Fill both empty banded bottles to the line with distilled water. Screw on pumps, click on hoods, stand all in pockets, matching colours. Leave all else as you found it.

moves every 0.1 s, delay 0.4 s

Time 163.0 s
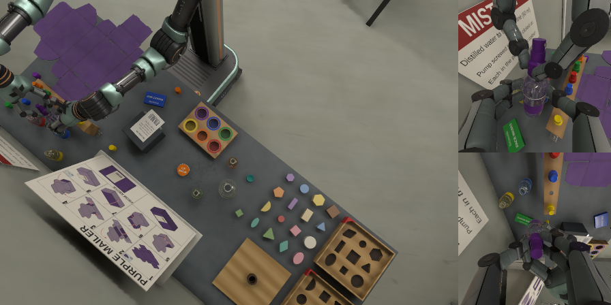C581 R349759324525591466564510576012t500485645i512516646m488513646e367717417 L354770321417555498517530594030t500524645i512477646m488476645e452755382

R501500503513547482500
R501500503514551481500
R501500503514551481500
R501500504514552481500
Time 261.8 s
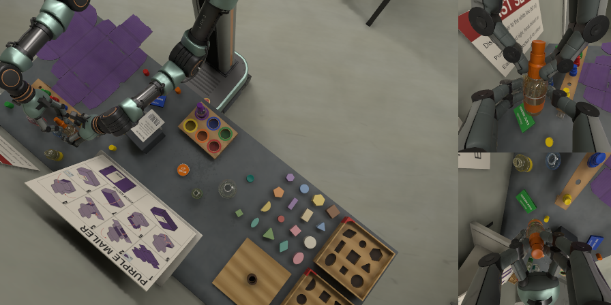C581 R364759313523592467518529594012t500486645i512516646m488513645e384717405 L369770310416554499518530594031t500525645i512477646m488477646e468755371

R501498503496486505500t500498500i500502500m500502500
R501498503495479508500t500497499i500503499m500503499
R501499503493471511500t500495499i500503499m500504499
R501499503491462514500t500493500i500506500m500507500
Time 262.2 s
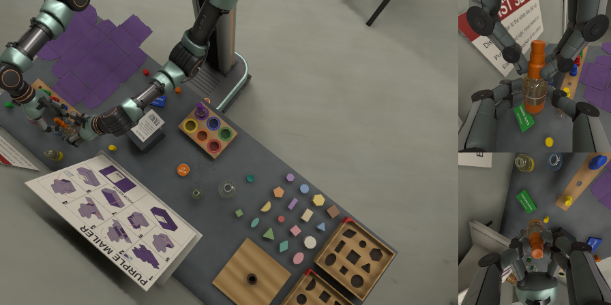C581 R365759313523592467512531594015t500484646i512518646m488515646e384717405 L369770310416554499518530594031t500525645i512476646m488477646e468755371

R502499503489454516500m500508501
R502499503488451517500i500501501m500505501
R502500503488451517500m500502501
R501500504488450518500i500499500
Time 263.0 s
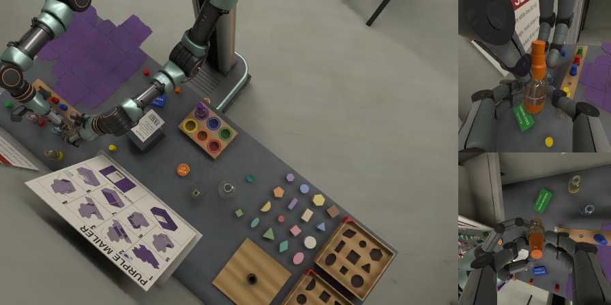C581 R365759314523592468414535538031t500476645i512523647m488524647e384718405 L369770310416554499518530594031t500525645i512477646m488477646e468755371

R500499503488450518500
R499499503488450518500
R500499503488450518500
R500499502488449518500
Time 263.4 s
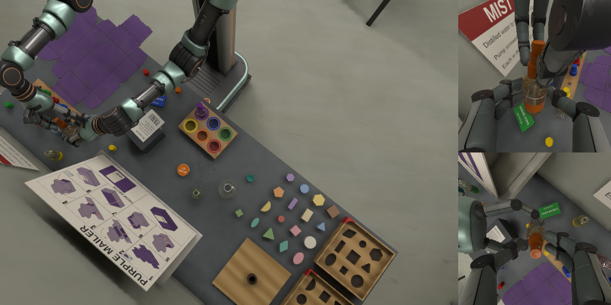C581 R365760314523592467404515476031t500476645i512523646m488524647e384719406 L369770310416554499518530594031t500525645i512477646m488477646e468755371

R500499502488451517500
R500499502489457515500
R500499502491465513500t500504500i500496500m500495500
R500499502493473510500
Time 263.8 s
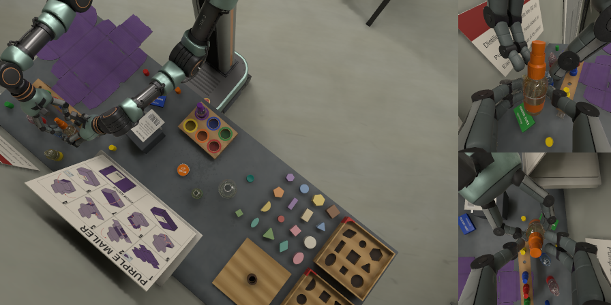C581 R364760315523592467443485419031t500476645i512523646m488524647e384719406 L369770310416554499518530594031t500525645i512477646m488477646e468755371

R501499501495479508500t500504500i500496500m500494500
R501499501497487505500t500504500i500496500m500494500
R501498502498493503500t500504500i500496500m500494499
R501499502499499500500t500504500i500496500m500494499
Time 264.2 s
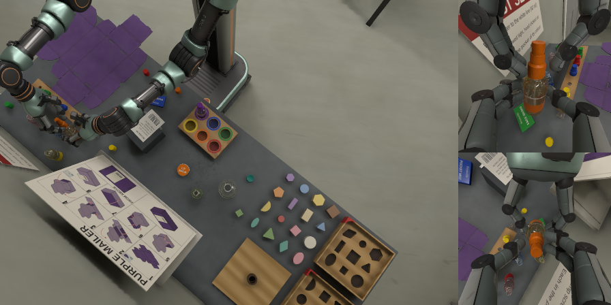C581 R364760315523592467504466406025t500479645i512521646m488521647e384719406 L369770310416554499518530594031t500525645i512477646m488477646e468755371

R501499502500502499500t500499500i500501500m500495500
Rt500510496i500492497m500492497
Rt500522489i500483493m500484493
R501499502500501500500t500524488i500482493m500483492
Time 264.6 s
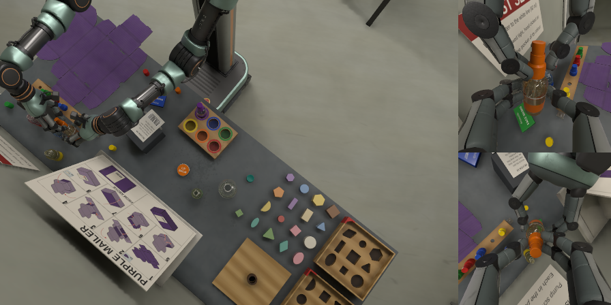C581 R364760314523592467518463409017t500482646i512518647m488515647e384719406 L369770310416554499518530594031t500525645i512477646m488477646e468755371

Rt500521490i500484494m500485493
Rt500521490i500483493m500484493
hold
Rt500522490i500482493m500483493
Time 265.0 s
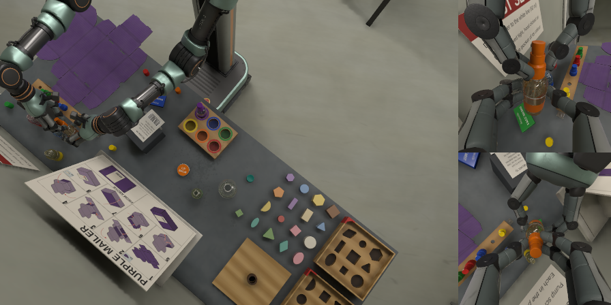C581 R364760314523592467515463408013t500484644i512516646m488513646e384719406 L369770310416554499518530594031t500525645i512477646m488477646e468755371

R501499503t500522489
Rt500523489i500481492m500483492
Ri500480492m500482492
R500498503t500524488
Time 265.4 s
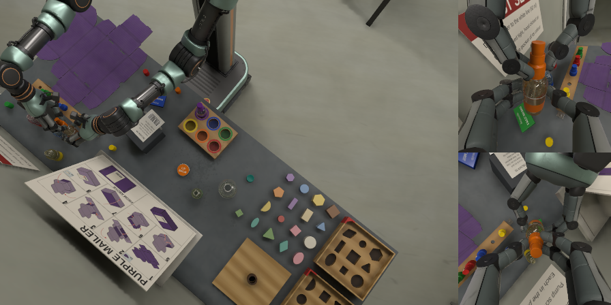C581 R364760314523592467515463408013t500484644i512516646m488513646e384719406 L369770310416554499518530594031t500525645i512477646m488477646e468755371

Ri500479491m500481491
Rt500524487
Rt500527485i500476489m500479489
hold
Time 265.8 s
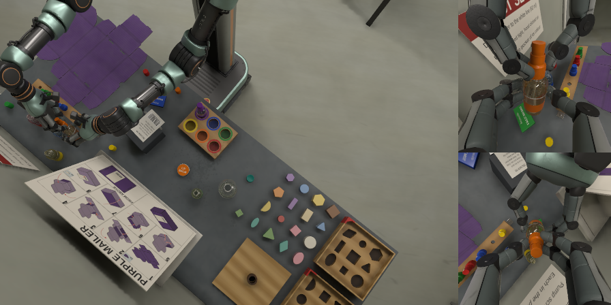C581 R364760314523592467515463408012t500485644i512517646m488513646e384719406 L369770310416554499518530594031t500525645i512477646m488477646e468755371

R501499503502507497500
R501498503505519493500m500479490
R502498503508533488500
R502498503510542485500
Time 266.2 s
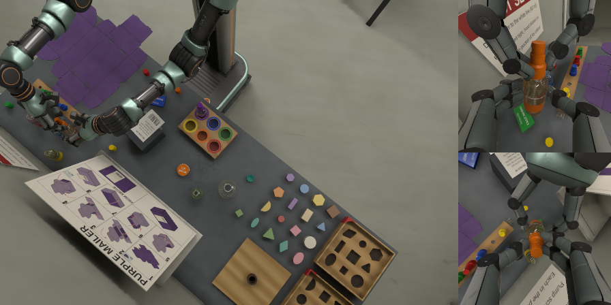C581 R364760315523592467515463408012t500485644i512517646m488512646e384719406 L369770310416554499518530594031t500525645i512477646m488477646e468755371

R502498503512547483500
R502498502512548482500
R502498502511546483500
R502498502511543485500
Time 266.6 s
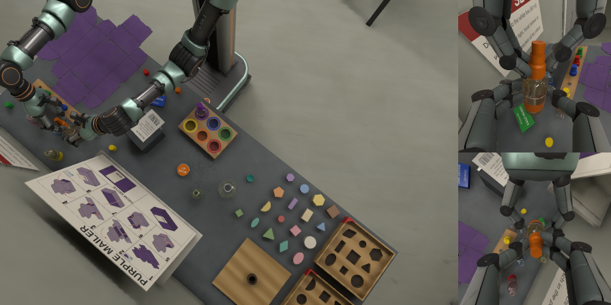C581 R364760315523592467473473408012t500485644i512517646m488512646e384720406 L369770310416554499518530594031t500525645i512477646m488477646e468755371

R502497502510539486500
R502497502509538486500
R502498502509538486500
R501498501510538486500
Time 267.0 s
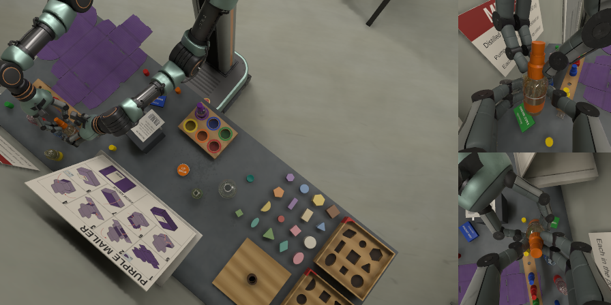C581 R365760315523592467418499442012t500485644i512516646m488512646e384720406 L369770310416554499518530594031t500525645i512477646m488477646e468755371

R501497501510539486500
R501497501509538486500
R501497501509539486500
R500497501509538486500
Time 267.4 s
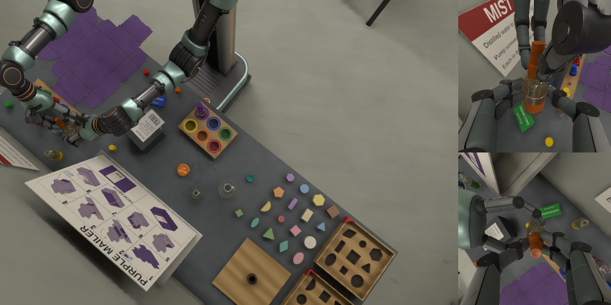C581 R365760314523592467403522494012t500485644i512516646m488512646e384719406 L369770310416554499518530594031t500525645i512477646m488477646e468755371

R500497501510538486500
R500497502509538486500
R500498502508532489500
R501499502499497501500 L501499501500500500500
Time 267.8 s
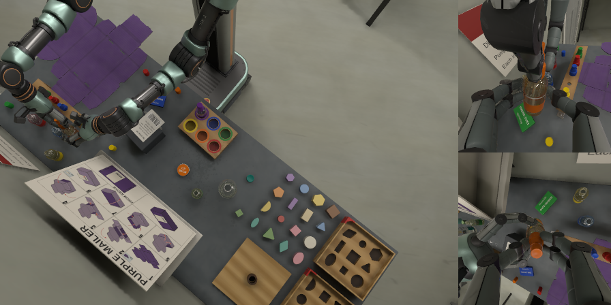C581 R365760314523592467420537547012t500485644i512516646m488513646e384719405 L369770310416554499518530594031t500524645i512476646m488477646e468755371

hold
hold
hold
L500498502
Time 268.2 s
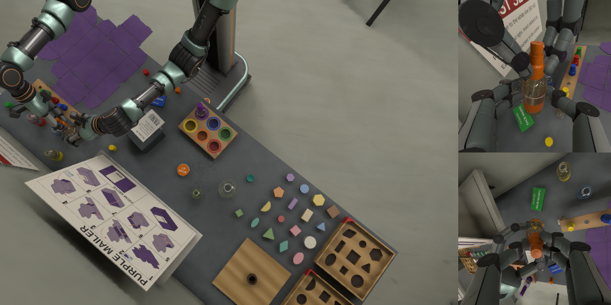C581 R365760314523592467443540572011t500485644i512515646m488513646e384718405 L369770310416554501520529594031t500523644i512475647m488476646e468754370

hold
hold
hold
hold
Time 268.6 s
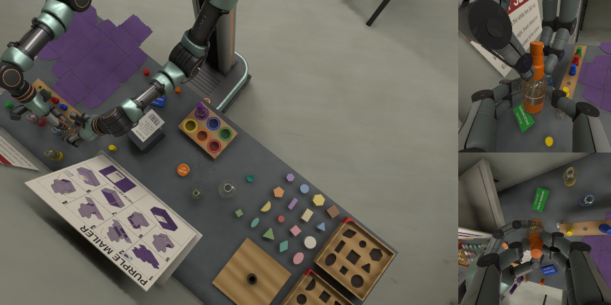C581 R365760314523592467437540566011t500485644i512515646m488512646e384718405 L369770310416554500519530594031t500523644i512475647m488476646e468754370

hold
hold
hold
hold
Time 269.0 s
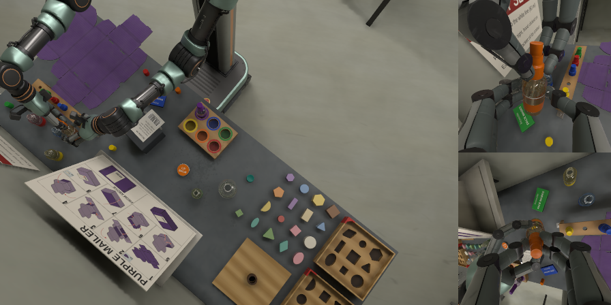C581 R365760314523592467437540567011t500485644i512515646m488512646e384718405 L369770310416554500519530594031t500523644i512475647m488476646e468754370

hold
hold
hold
hold
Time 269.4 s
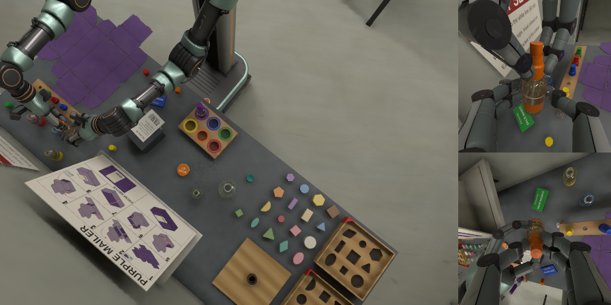C581 R365760314523592467437540567011t500485644i512515646m488512646e384718405 L369770310416554500519530594031t500523644i512475647m488476646e468754370

hold
hold
hold
hold
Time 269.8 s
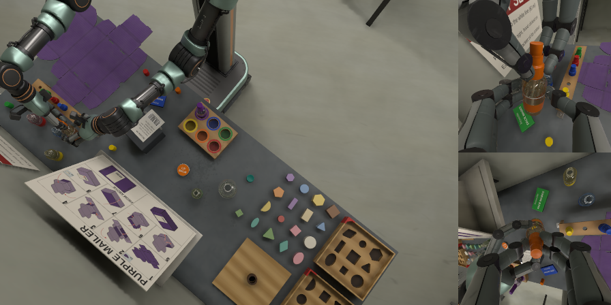C581 R365760314523592467437540567011t500485644i512515646m488512646e384718405 L369770310416554500519530594031t500523644i512475647m488476646e468754370

hold
hold
hold
hold
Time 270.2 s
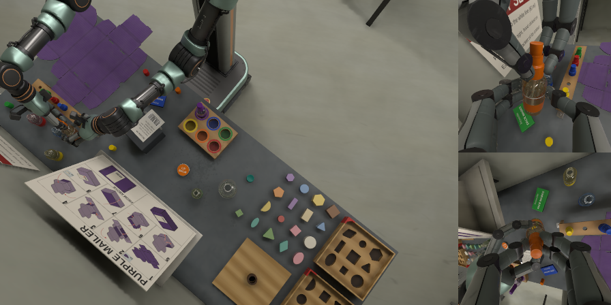C581 R365760314523592467437540567011t500485644i512515646m488512646e384718405 L369770310416554500519530594031t500523644i512475647m488476646e468754370

hold
hold
hold
hold
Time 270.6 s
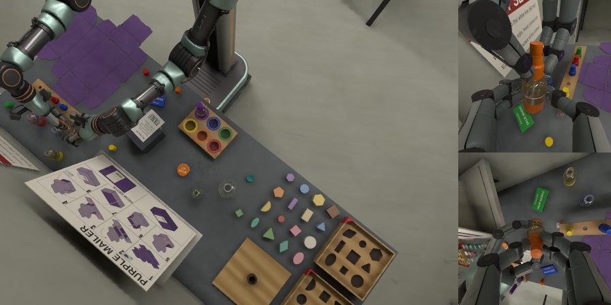C581 R365760314523592467437540567011t500485644i512515646m488512646e384718405 L369770310416554500519530594031t500523644i512475647m488476646e468754370

hold
hold
hold
hold
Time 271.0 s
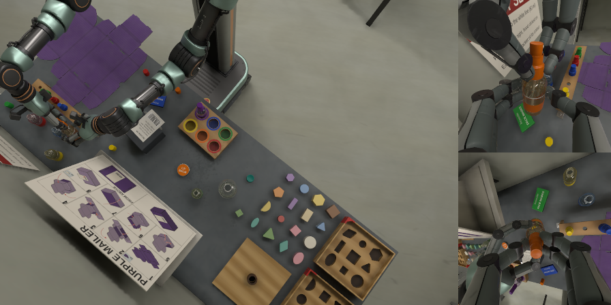C581 R365760314523592467437540567011t500485644i512515646m488512646e384718405 L369770310416554500519530594031t500523644i512475647m488476646e468754370

hold
hold
hold
hold
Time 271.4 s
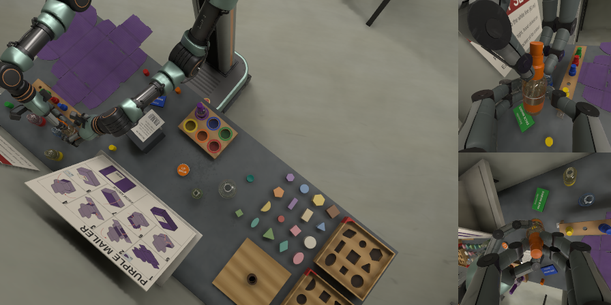C581 R365760314523592467437540567011t500485644i512515646m488512646e384718405 L369770310416554500519530594031t500523644i512475647m488476646e468754370

hold
hold
hold
hold
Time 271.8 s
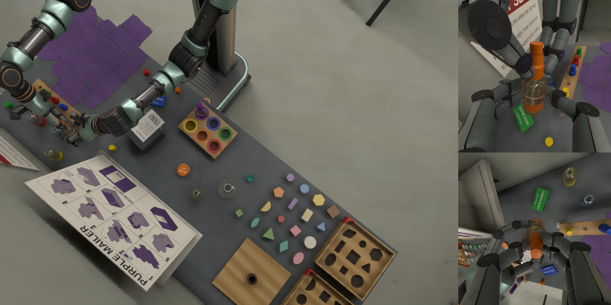C581 R365760314523592467437540567011t500485644i512515646m488512646e384718405 L369770310416554500519530594031t500523644i512475647m488476646e468754370

hold
hold
hold
hold
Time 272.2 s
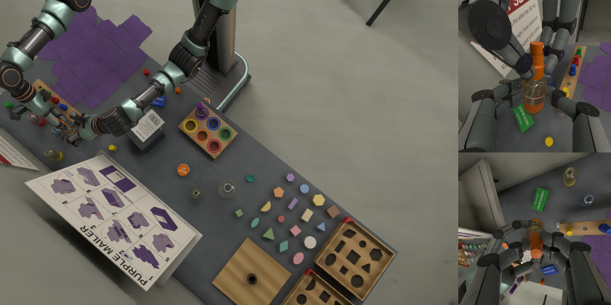C581 R365760314523592467437540567011t500485644i512515646m488512646e384718405 L369770310416554500519530594031t500523644i512475647m488476646e468754370

hold
hold
hold
hold
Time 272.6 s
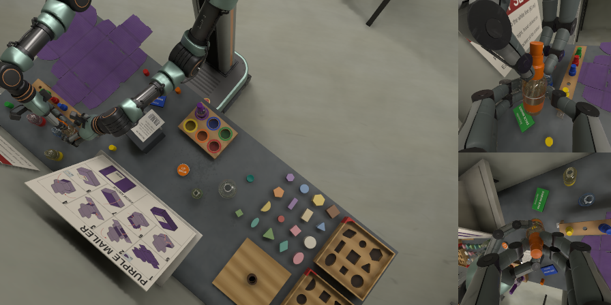C581 R365760314523592467437540567011t500485644i512515646m488512646e384718405 L369770310416554500519530594031t500523644i512475647m488476646e468754370

hold
hold
hold
hold
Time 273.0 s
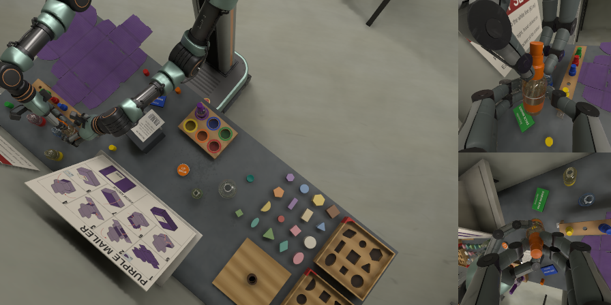C581 R365760314523592467437540567011t500485644i512515646m488512646e384718405 L369770310416554500519530594031t500523644i512475647m488476646e468754370

hold
hold
hold
hold
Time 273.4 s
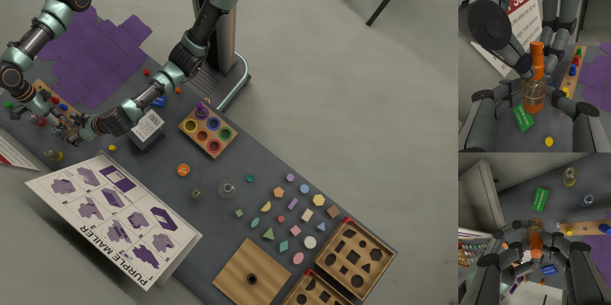C581 R365760314523592467437540567011t500485644i512515646m488512646e384718405 L369770310416554500519530594031t500523644i512475647m488476646e468754370

hold
hold
hold
hold
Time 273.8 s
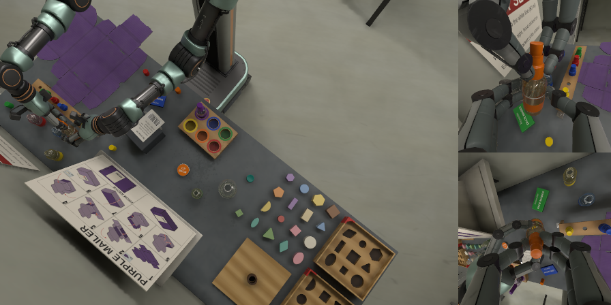C581 R365760314523592467437540567011t500485644i512515646m488512646e384718405 L369770310416554500519530594031t500523644i512475647m488476646e468754370

hold
hold
hold
Rt500524487i500481492m500481491
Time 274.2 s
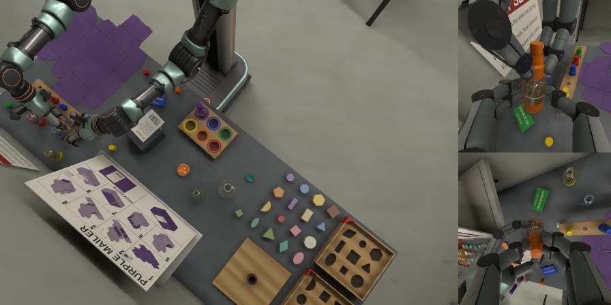C581 R365760314523592467437540567011t500485644i512515646m488512646e384718405 L369770310416554500519530594031t500523644i512475647m488476646e468754370

Rt500511496i500492497m500492497
Rt500499500i500501500m500501500
Rt500498500i500502500m500502500
Rt500497500i500503500m500502500
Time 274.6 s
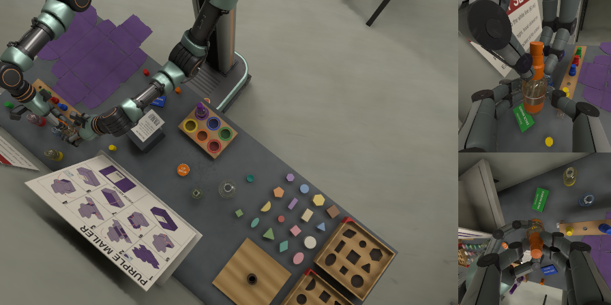C581 R365760314523592467437540567011t500485644i512515646m488512646e384718405 L369770310416554500519530594031t500523644i512475647m488476646e468754370

Rt500497500i500503500m500503500
Rt500492500i500507500m500511500
Rm500512500
Rm500508500
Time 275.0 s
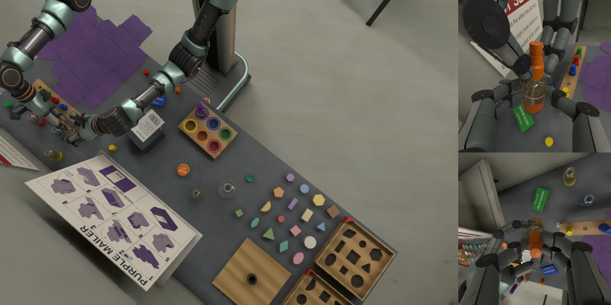C581 R365759314523592467437540567017t500482645i512518646m488515646e384718405 L369770310416554500519529594031t500523644i512475647m488476646e468754370

R501498502t500498501m500503501
Ri500500501
Rm500499500
hold
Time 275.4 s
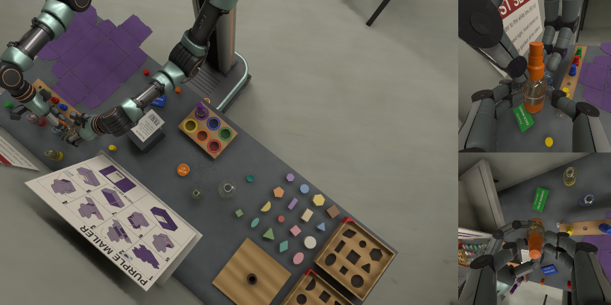C581 R365760314523592467437540567033t500475645i512524646m488525646e384718405 L369770310416554500519530594031t500523644i512475647m488476646e468755370

R500494504
R498488506
R495477511
R492468516
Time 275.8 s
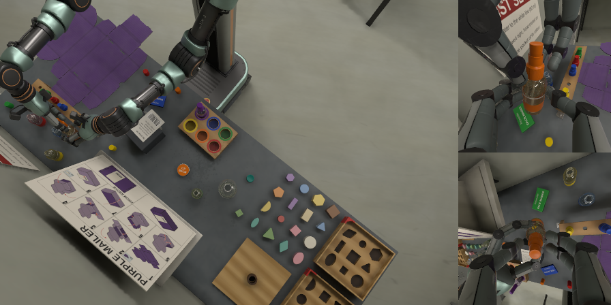C581 R365759314523592467437540567034t500474646i512525647m488525647e384718405 L369770310416554500519530594031t500523644i512475647m488476646e468755370

R486480524502501501500
R482504533505502502500
R481526538506502503500
R483535538506502503500
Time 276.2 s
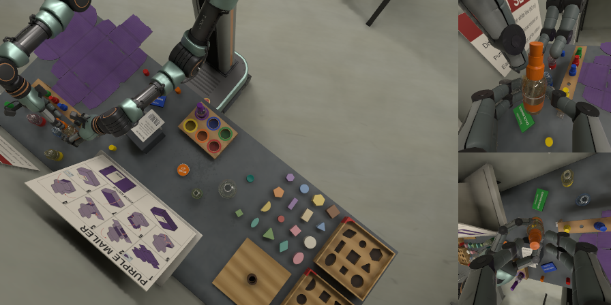C581 R363751317523592467437540567034t500474646i512525647m488525646e383719406 L369770310416554500519529594031t500523644i512475647m488476646e468755370

R487539539506502503500 L502499506
R491539540506502503500 L504499513
R494538541506501503500 L513499522
R495539543506501504500 L522497527
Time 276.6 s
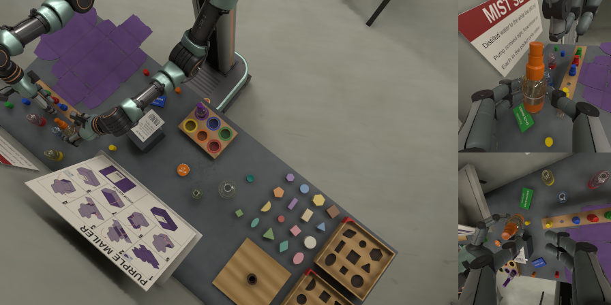C581 R355759331519594473438533571034t500474646i512525647m488525646e382730412 L369770310416554500519530594031t500523644i512475647m488476646e468755370

R496538544505502504500 L524498525
R497537544505502505500 L518499518
R497534544506502505500 L509499509
R499535545506501504500
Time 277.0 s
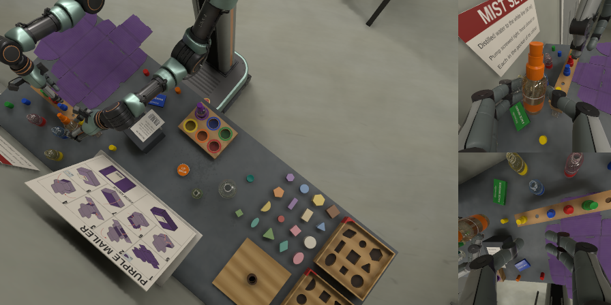C581 R351775347514597480438524575034t500474646i512525647m488525646e385744422 L373770317416554500519530594031t500523644i512475647m488476646e471759377

R499532547506501504500 L501499501
R500529548507501504500
R502526548508501504500
R503522545507501503500
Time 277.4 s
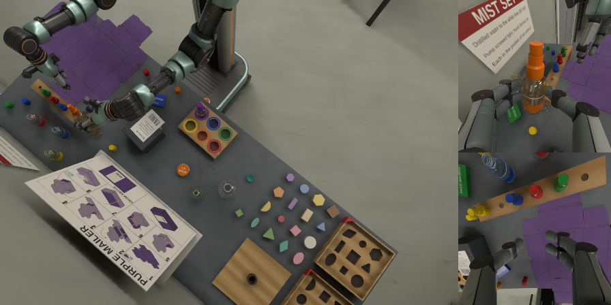C581 R350790366507599487439515578034t500474646i512525647m488525646e391756434 L378770322416554500519530594031t500523644i512475647m488476646e474762382

R503515535506501502500
R502509523504501502500
R501504511503500501500 L500499500
hold
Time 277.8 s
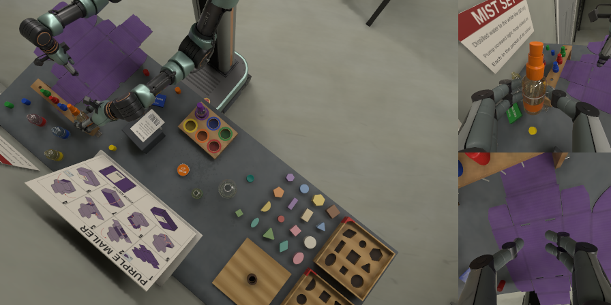C581 R350801385502600496439504579034t500474646i512525647m488525646e396764448 L378770322416554500519530594031t500523644i512475647m488476646e475762382

hold
hold
hold
hold
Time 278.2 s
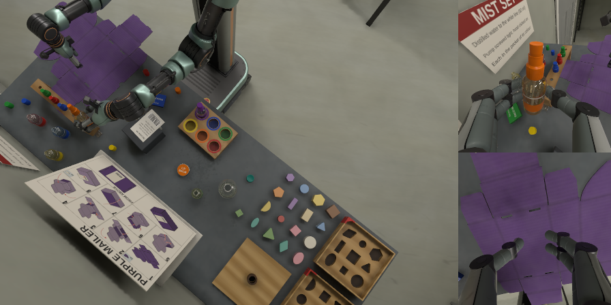C581 R350804391500600501440500580034t500474646i512525647m488525646e397766452 L378770322416554500519530594031t500523644i512475647m488476646e474762382

hold
R501499499 L502499501
hold
hold
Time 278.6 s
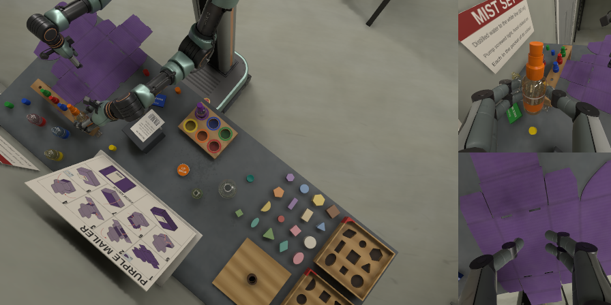C581 R350804391500600501440499580034t500474646i512525647m488525646e397766451 L378770322416554500519530594031t500523644i512475647m488476646e474762382

hold
hold
hold
B499501500
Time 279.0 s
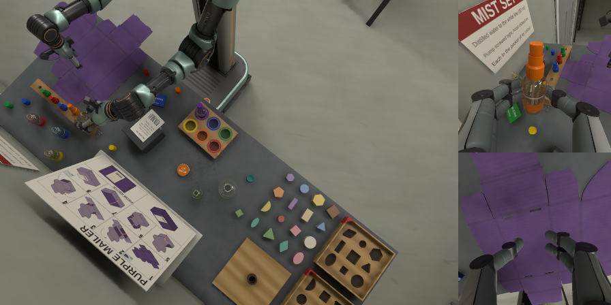C581 R350804390500600501440499580034t500474646i512525647m488525646e397765451 L378770322416554500519530594031t500523644i512475647m488476646e475762382

B497506500
B494515500
B489525500
B485534500
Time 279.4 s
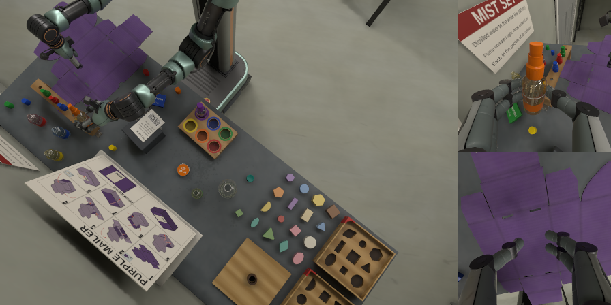C581 R350804390500600501440500580034t500474646i512525647m488525646e397765451 L378770322416554500519530594031t500523644i512475647m488476646e475762382

B481542500
B478550500
B475556500
B474560500
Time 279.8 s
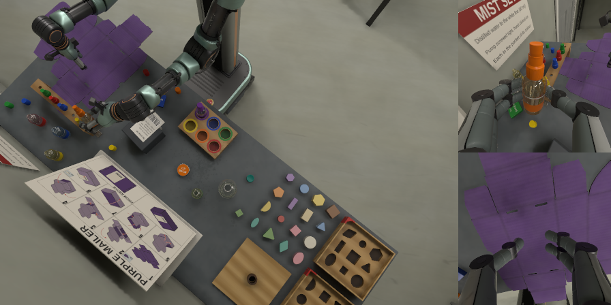C581 R358804388501600501440500580034t500474646i512525647m488525646e407765449 L387770320416554500519530594031t500523644i512475647m488476646e484762380

B472564500
B472565500
B471567500
B471566500
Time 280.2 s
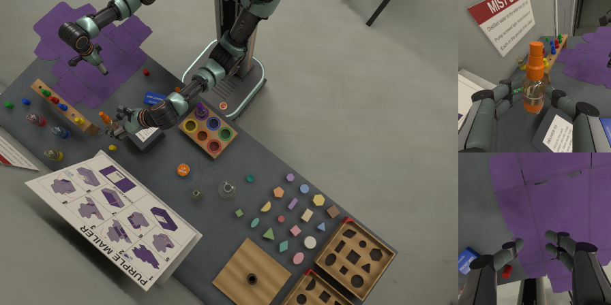C581 R383804382500600501440500580034t500474646i512525647m488525646e430765443 L411770314416554500519530594031t500523644i512475647m488476646e508762374

B472564500
B473561500
B475556500
B477550500
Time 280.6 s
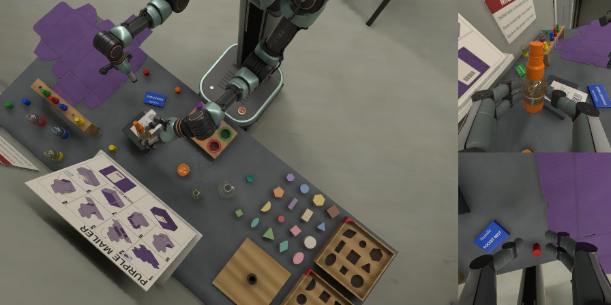C581 R412804375500600501440499580034t500474646i512525647m488525646e459765435 L440770306416554500519530594031t500523644i512475647m488476646e537762366

B480545500
B484537500
B488528500
B492519500
